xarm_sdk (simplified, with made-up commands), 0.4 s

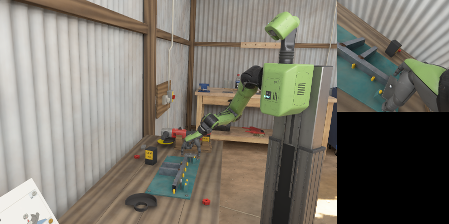R 329 -344 858, 0 0 -100, 72 -69 0, 55, tips 15 -1 125, 15 94 125, 6 45 70, -10 42 62. Base. Camera 1203 810 1405, -52 -83 -21, -85 52 2
arm.set_servo_cartesian([329.3, -343.6, 858.0, 179.9, -0.3, 46.4])
arm.set_gripper_position(487)
arm.move_thumb(15.0, -0.6, 124.5)
arm.move_index(14.9, 94.3, 125.4)
arm.move_middle(6.0, 44.6, 70.4)
arm.move_ring(-10.3, 41.5, 61.9)
base.move(0.0, 0.0, 0.0)

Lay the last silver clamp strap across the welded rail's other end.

arm.set_servo_cartesian([341.5, -361.6, 894.3, 177.3, 2.0, 41.0])
arm.set_gripper_position(484)
arm.move_thumb(15.3, -0.6, 124.5)
arm.move_index(15.0, 94.7, 125.4)
arm.move_middle(6.0, 43.9, 74.3)
arm.move_ring(-10.3, 40.9, 65.4)
base.move(-0.1, 0.0, 0.0)
